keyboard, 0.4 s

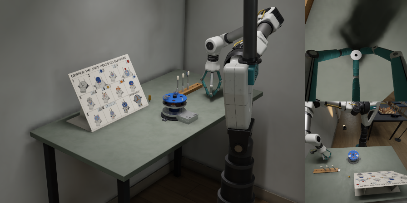R 334 1016 2445, 0 100 1, 79 0 -62, 20, tips 0 -17 198, 14 8 198, -14 8 199. Base. Camera 1043, 0 40 92, 100 -1 0

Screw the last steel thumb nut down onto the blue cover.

> a29 r38 s43 q30 x15 thumb 0 2 -1 index -2 -1 0 middle 1 0 -1
